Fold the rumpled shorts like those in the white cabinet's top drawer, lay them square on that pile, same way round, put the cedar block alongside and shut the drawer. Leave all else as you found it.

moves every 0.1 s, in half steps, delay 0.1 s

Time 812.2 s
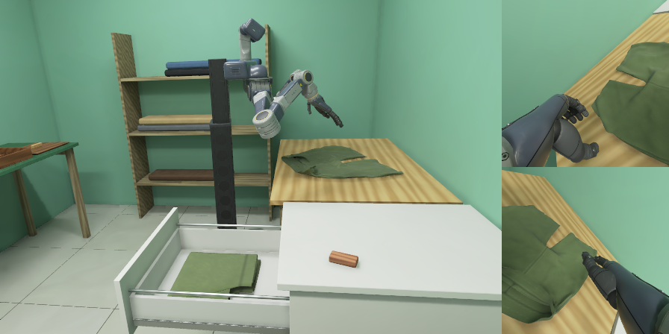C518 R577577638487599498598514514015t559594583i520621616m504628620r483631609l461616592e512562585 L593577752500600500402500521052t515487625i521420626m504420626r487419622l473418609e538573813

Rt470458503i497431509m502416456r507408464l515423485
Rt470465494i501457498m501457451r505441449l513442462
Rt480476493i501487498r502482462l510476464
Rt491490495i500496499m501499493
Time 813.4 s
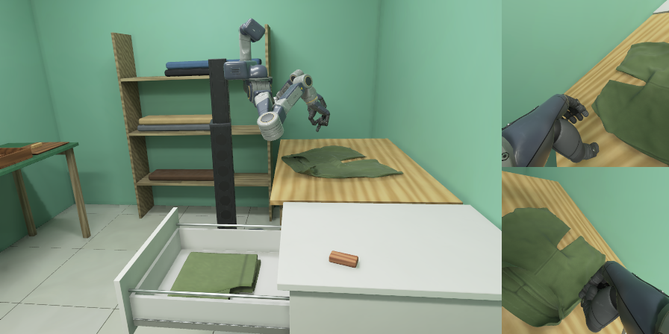C518 R575584649485599496595516526000t521544580i517548625m506544575r490540566l477539560e519566587 L593577752500600500402500521052t515487625i521420626m504420626r487419622l473418609e538573813

R490538568499476502500e541510512
R490538568499476502500e545508514
R490538568499478502500e549512519
R489538567499478502500
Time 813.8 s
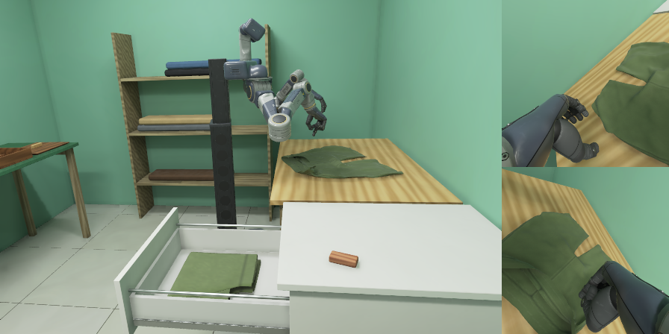C518 R574592662485598492590517541000t521544580i517548625m506544575r490540566l477539560e526567589 L593577752500600500402500521052t515487625i521420626m504420626r487419622l473418609e538573813

R490538566499478502500
R491538567502478501500
R491538567502478501500
R490538566499476502500
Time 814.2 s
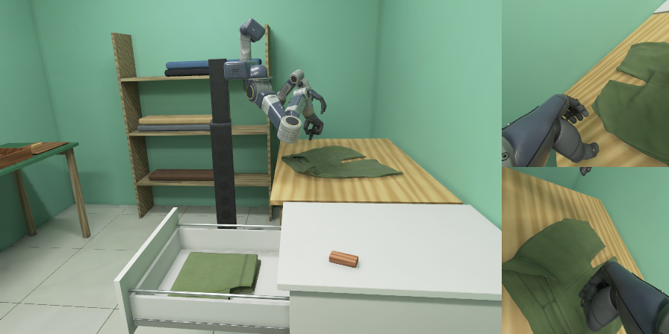C518 R572601678485598489580519557000t521544580i517548625m506544575r490540566l477539560e539572597 L593577752500600500402500521052t515487625i521420626m504420626r487419622l473418609e538573813

R490538566499476502500e550510538
R491534564500480500500e545508538
R492528553500482500500
R492524542502486501500
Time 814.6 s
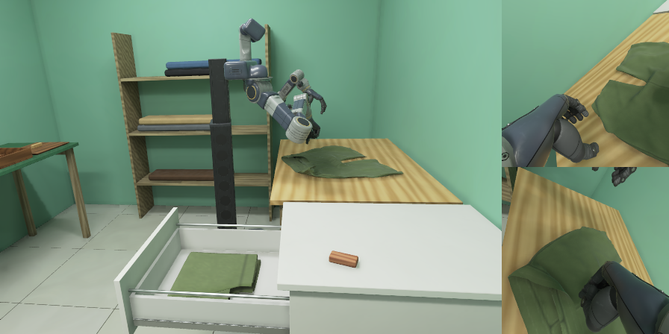C518 R570609692486598485569521569000t521544580i517548625m506544575r490540566l477539560e549574606 L593577752500600500402500521052t515487625i521420626m504420626r487419622l473418609e538573813

R494518531502490501500
R495510520500492500500
hold
hold
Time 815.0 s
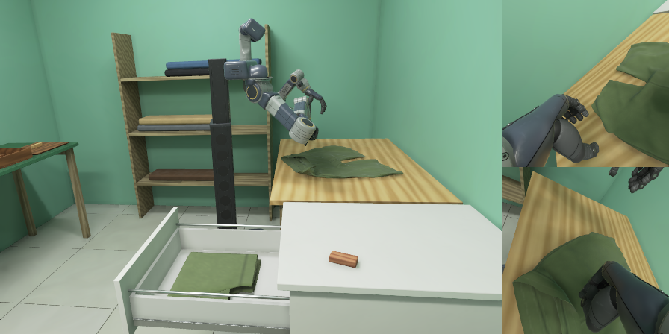C518 R570612697486598484565521573000t521544580i517548625m506544575r490540566l477539560e552575609 L593577752500600500402500521052t515487625i521420626m504420626r487419622l473418609e538573813

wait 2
R498500499
R500502500
R503504502499502502500
R506506506496502502500
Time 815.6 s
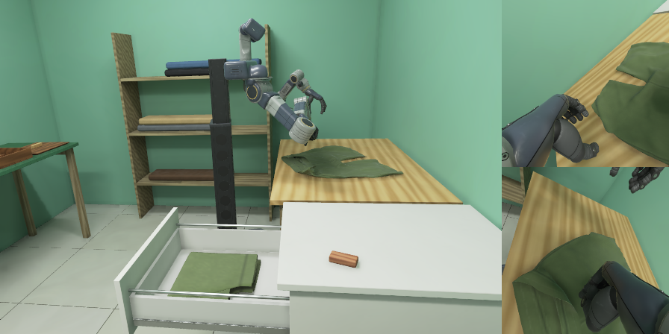C518 R570612697486598485565521573000t521544580i517548625m506544575r490540566l477539560e552575610 L593577752500600500402500521052t515487625i521420626m504420626r487419622l473418609e538573813

R509510508494502506500
R511514509493502508500
R515520511491502508500
R515524511491502508500
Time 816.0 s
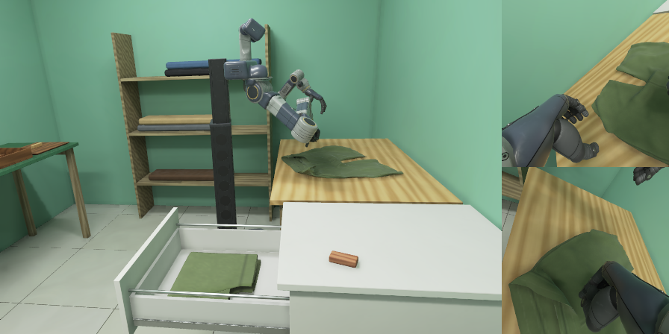C518 R572615698481596480565528571000t521544580i517548625m506544575r490540566l477539560e556575614 L593577752500600500402500521052t515487625i521420626m504420626r487419622l473418609e538573813

R515526511490502510500
R512528507488504509500
R509528505488504509500
R505530503491504508500
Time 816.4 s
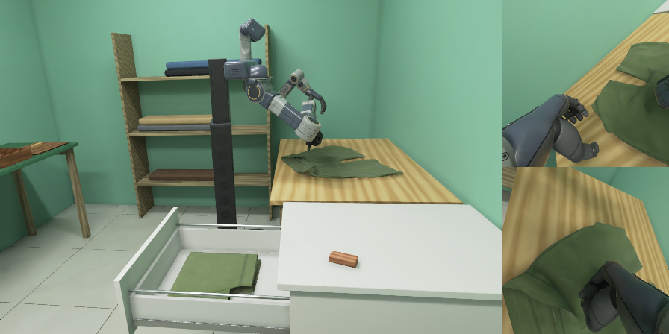C518 R575620700474593473564537567000t521544580i517548625m506544575r490540566l477539560e560575619 L593577752500600500402500521052t515487625i521420626m504420626r487419622l473418609e538573813

R500530500494502506500
R497530498e499504502
R495530497
R494528494500500500500
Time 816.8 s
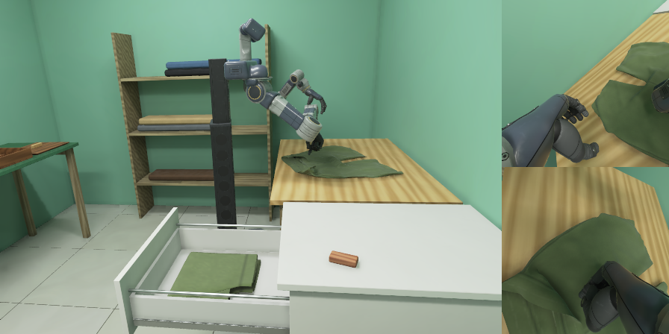C518 R576628700469590469563544564000t521544580i517548625m506544575r490540566l477539560e561577622 L593577752500600500402500521052t515487625i521420626m504420626r487419622l473418609e538573813

R492528491
R489520487
R481510482
R474502481
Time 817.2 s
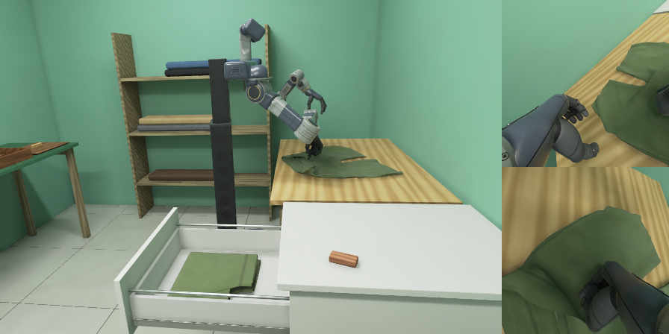C518 R574633698469590469563544564000t521544580i517548625m506544575r490540566l477539560e557579619 L593577752500600500402500521052t515487625i521420626m504420626r487419622l473418609e539573813

R473498480
R474498481
R475500479
R475500479
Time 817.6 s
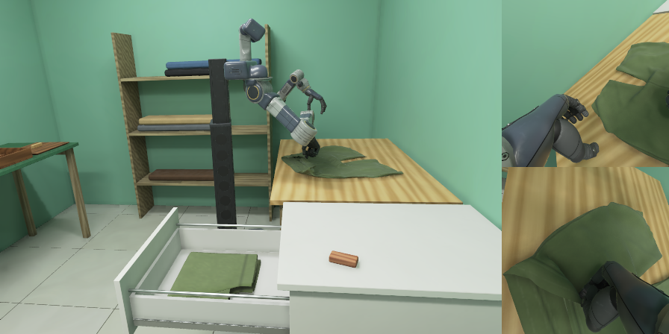C518 R568633694469590469563544564000t521544580i517548625m506544575r490540566l477539560e553579614 L593577752500600500402500521052t515487625i521420626m504420626r487419622l473418609e539573813

R474498481
R473498480
R474498478e485492478
R475498479
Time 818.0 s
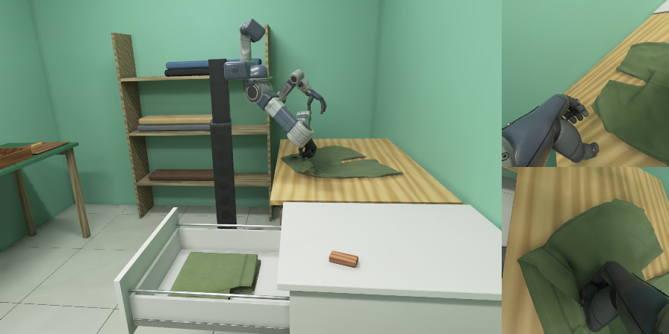C518 R564633690469590469563544564000t521544580i517548625m506544575r490540566l477539560e550580611 L593577752500600500402500521052t515487625i521420626m504420626r487419622l473418609e539573813

R478498478
R482498476
R489498471
R493500468
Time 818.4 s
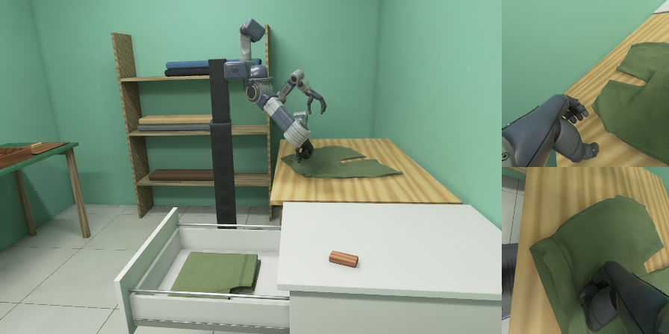C518 R559633684469590469563544564000t521544580i517548625m506544575r490540566l477539560e544577604 L593577752500600500402500521052t515487625i521420626m504420626r487419622l473418609e539573813

R493500468
R495498469
R497500468
R496500470
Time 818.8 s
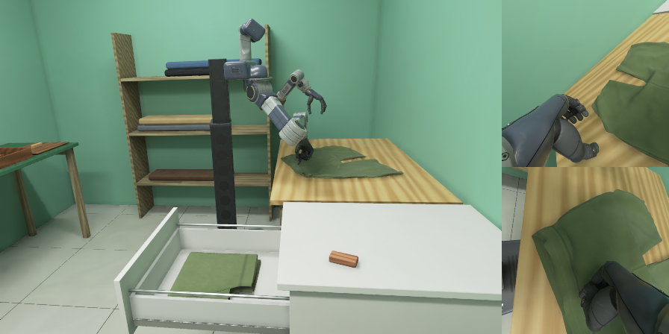C518 R558633677469590469563544564000t521544580i517548625m506544575r490540566l477539560e539574599 L593577752500600500402500521052t515487625i521420626m504420626r487419622l473418609e539573813

R496498475
R498498480
R499500486
R501500491
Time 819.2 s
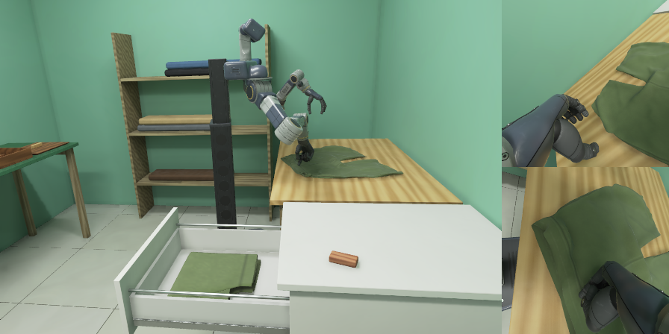C518 R558633672469590469563544564000t521544580i517548625m506544575r490540566l477539560e535572595 L593577752500600500402500521052t515487625i521420626m504420626r487419622l473418609e539573813

hold
R498500499
hold
hold
R497488501
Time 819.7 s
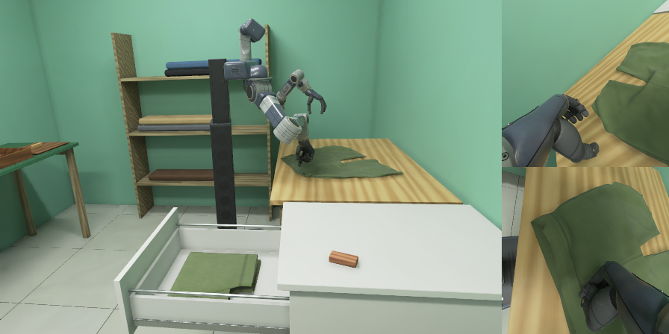C518 R558633671469590469563544564000t521544580i517548625m506544575r490540566l477539560e534572595 L593577752500600500402500521052t515487625i521420626m504420626r487419622l473418609e539573813

R497474501
R498460499
R498450499
R497440501501504498500
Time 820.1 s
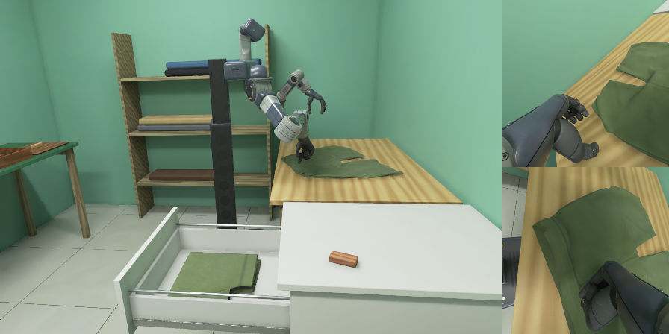C518 R558628671469590469563544564000t521544580i517548625m506544575r490540566l477539560e535570594 L593577752500600500402500521052t515487625i521420626m504420626r487419622l473418609e539573813

R498432499502508497500e514478499
R499434497501514494500
R501442494502522492500
R503446490503526490500
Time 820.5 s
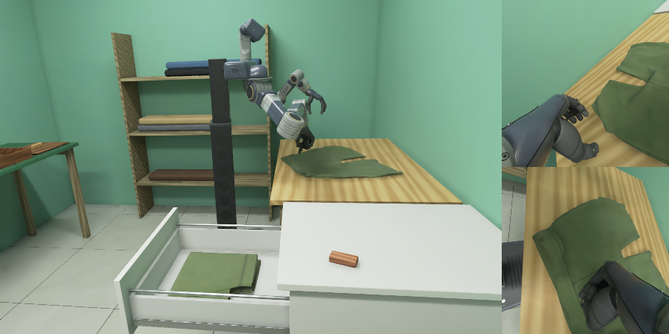C518 R558614671470591472568541560000t521544580i517548625m506544575r490540566l477539560e537566593 L593577752500600500402500521052t515487625i521420626m504420626r487419622l473418609e539573813

R505448487504526489500
R508450486506526490500
R510452483505526491500
R514454480503526490500
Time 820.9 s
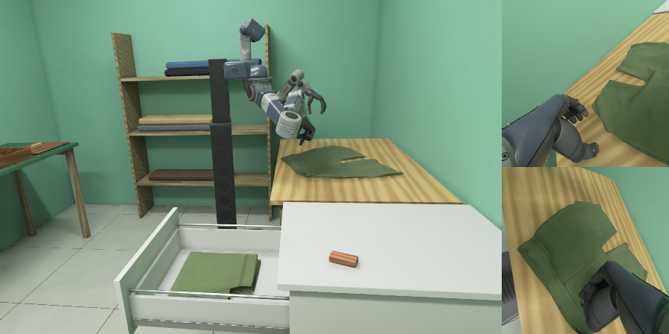C518 R560602669473594482582533547000t521544580i517548625m506544575r490540566l477539560e535565592 L593577752500600500402500521052t515487625i521420626m504420626r487419622l473418609e539573813

R515458478503526490500
R516462477504526489500e485484487
R517466475504526489500e484486488
R519470472503526490500
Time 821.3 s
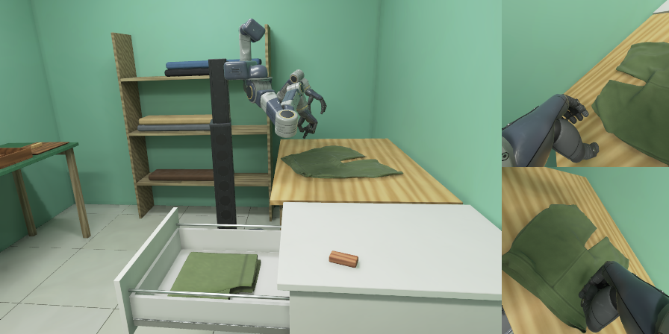C518 R564593664477597490592525530000t521544580i517548625m506544575r490540566l477539560e532562589 L593577752500600500402500521052t515487625i521420626m504420626r487419622l473418609e539573813

R521476471503524490500
R522482474503522490500
R517488478504518493500
R512492484503514495500
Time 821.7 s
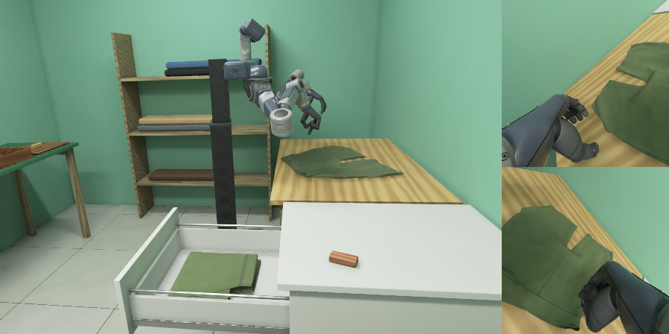C518 R569588658484599497598516511000t521544580i517548625m506544575r490540566l477539560e526562587 L593577752500600500402500521052t515487625i521420626m504420626r487419622l473418609e539573813

R507496488500510496500
hold
R499500497501502498500
hold
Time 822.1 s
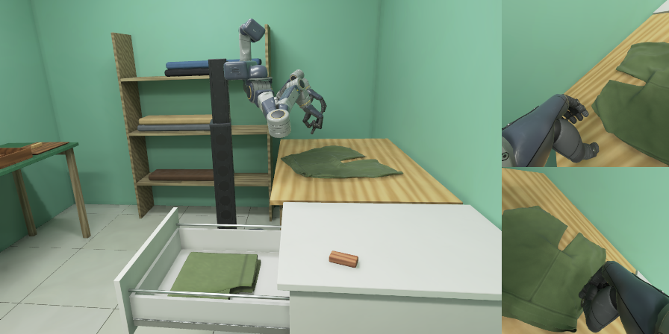C518 R571587656486599499599514506000t521544580i517548625m506544575r490540566l477539560e524563587 L593577752500600500402500521052t515487625i521420626m504420626r487419622l473418609e539573813

R497498501
hold
Rt499500508i499509503m500499504r500499501
Rt498492529i499527504m499505522r500498513l501498505
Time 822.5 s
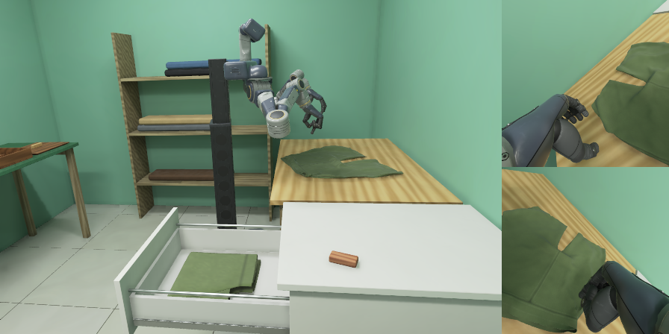C518 R571587656487599500599513505000t521544581i517548625m506544575r490540566l477539560e524563587 L593577752500600500402500521052t515487625i521420626m504420626r487419622l473418609e539573813

Rt495467542i500546502m498528543r499507537l500501527
Rt495449533i503545498m496552543r498544553l497525546
Rt497455515i505529496m498554527r498561541l493555540
Rt499472501i504515497m501532508r499552517l494558517
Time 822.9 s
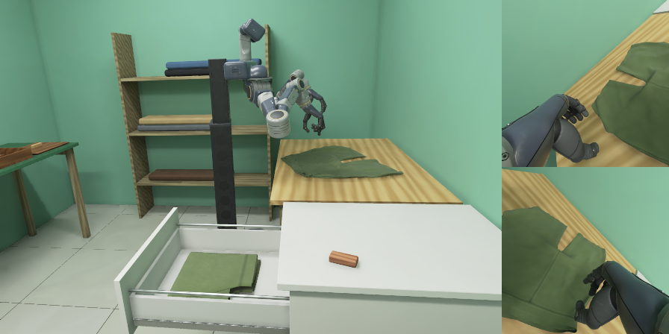C518 R571587656487599500599513505066t516507625i518596627m503580623r488562616l476549599e524563587 L593577752500600500402500521052t515487625i521420626m504420626r487419622l473418609e539573813

Rm501516500l498542496
Rt500495499m501507500r500513498l501517494
Rm500505500l501506497
Rm500502500l500503498
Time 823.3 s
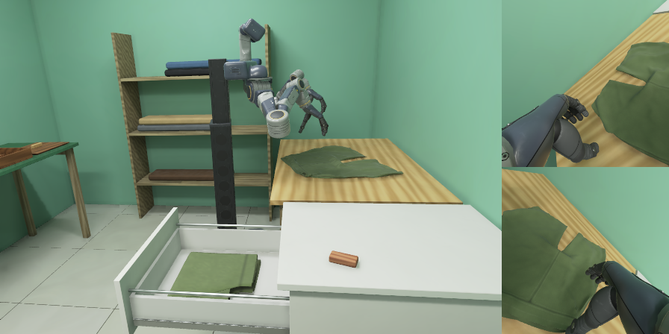C518 R571587656487599500599513505096t516489623i521605624m504604625r488601622l472601604e524563587 L593577752500600500402500521052t515487625i521420626m504420626r487419622l473418609e539573813

R498502503t499507502i500487502m500492500r500492500l500498501 L499500506t500495500i500505500m500505500r500505500l500504500
R497504512t499511502i500483502m500488500r500489500l500494503 L499504513
R499506522499502497500t500515501i500485501m500488500r500489500l500493504 L501510526500502500500t500499500i500501500m500501500l500504500
R498508531499504495500i500489500m500489500r500489500 L504516537t500494499i500503499m500502499
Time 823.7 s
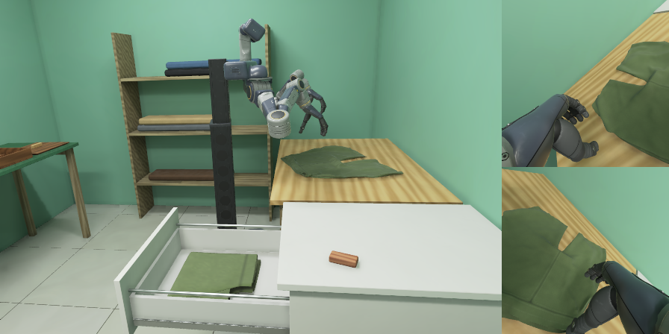C518 R571588657487599500599513505083t515496625i521592626m504597626r488597622l472598605e528563588 L593578754500600500402500521044t515483625i521424626m504424626r487423622l473421609e536575814

R498512540499504495500t500508499i500489500m500488500r500489500l500492503 L504522549499504497500t500499500i500501500m500501500
R499516550500504496500t500510500i500489500m500488500r500489500l500490503 L505526559499506497500i500501500
R498520555501504494500t500512500i500496500m500488500r500489500l500491502e573490533 L508528567499506497500
R499520557500506493500t500511500i500495500m500495500r500495500l500488501e584470535 L509530568
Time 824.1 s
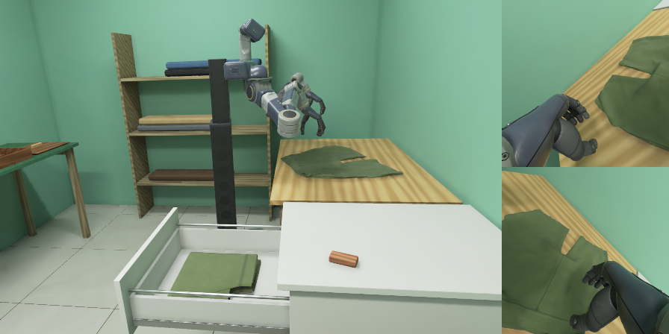C518 R571590665490599499599510502060t515507624i521580626m504584626r488585622l472590609e537564592 L594582763501600499403501524041t515481625i521425626m504425625r487424622l473422609e527579816

R497518556500506493500t500503500m500495500r500495500l500495500e587468546 L508530567501504498500
R497518556500506493500t500502500m500497500r500496500l500496500e585470556 L507530569499506497500
R498520555500506493500m500499500l500497500e579474564 L507530569499506497500
R499520557500504493500t500508499i500496499m500498499e576468569 L508530567499506497500
